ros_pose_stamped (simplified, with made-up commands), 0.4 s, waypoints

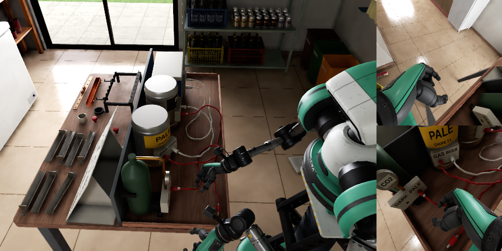R 453 -93 105, 47 57 -67, 47 -81 -35, 16, tips 15 25 124, 15 70 125, 6 43 74, -10 40 66, -22 39 60. L 487 163 163, 53 -51 -68, -33 -86 38, 28, tips 15 -17 125, 15 -76 126, 7 -44 74, -10 -40 66, -21 -39 60. Base. Camera 477 601 1080, 3 -73 -68, -100 -4 0
right_pose: {position: {x: 0.4531, y: -0.0926, z: 0.1046}, orientation: {x: -0.898, y: -0.175, z: -0.310, w: 0.258}}
right_gripper: {position: 0.0164}
right_thumb: {thumb_x: 0.0152, thumb_y: 0.0250, thumb_z: 0.1242}
right_index: {index_x: 0.0151, index_y: 0.0696, index_z: 0.1253}
right_middle: {middle_x: 0.0060, middle_y: 0.0431, middle_z: 0.0738}
right_ring: {ring_x: -0.0099, ring_y: 0.0402, ring_z: 0.0661}
right_little: {little_x: -0.0216, little_y: 0.0391, little_z: 0.0595}
left_pose: {position: {x: 0.4870, y: 0.1629, z: 0.1629}, orientation: {x: 0.911, y: -0.097, z: 0.319, w: 0.244}}
left_gripper: {position: 0.0280}
left_thumb: {thumb_x: 0.0150, thumb_y: -0.0169, thumb_z: 0.1249}
left_index: {index_x: 0.0151, index_y: -0.0761, index_z: 0.1255}
left_middle: {middle_x: 0.0066, middle_y: -0.0437, middle_z: 0.0739}
left_ring: {ring_x: -0.0097, ring_y: -0.0404, ring_z: 0.0658}
left_little: {little_x: -0.0210, little_y: -0.0389, little_z: 0.0595}
base: {forward: 0.0000, left: 0.0000, turn_left: 0.000}

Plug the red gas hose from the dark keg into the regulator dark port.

right_pose: {position: {x: 0.4085, y: -0.0871, z: 0.0919}, orientation: {x: -0.829, y: -0.382, z: -0.286, w: 0.292}}
right_gripper: {position: 0.0165}
right_thumb: {thumb_x: 0.0154, thumb_y: 0.0249, thumb_z: 0.1242}
right_index: {index_x: 0.0149, index_y: 0.0689, index_z: 0.1252}
right_middle: {middle_x: 0.0058, middle_y: 0.0436, middle_z: 0.0737}
right_little: {little_x: -0.0214, little_y: 0.0390, little_z: 0.0596}
left_pose: {position: {x: 0.4870, y: 0.1628, z: 0.1628}, orientation: {x: 0.911, y: -0.096, z: 0.319, w: 0.244}}
left_gripper: {position: 0.0277}
left_thumb: {thumb_x: 0.0149, thumb_y: -0.0172, thumb_z: 0.1249}
left_index: {index_x: 0.0151, index_y: -0.0760, index_z: 0.1255}
left_middle: {middle_x: 0.0067, middle_y: -0.0437, middle_z: 0.0740}
left_little: {little_x: -0.0207, little_y: -0.0388, little_z: 0.0595}
base: {forward: 0.0001, left: 0.0000, turn_left: 0.000}
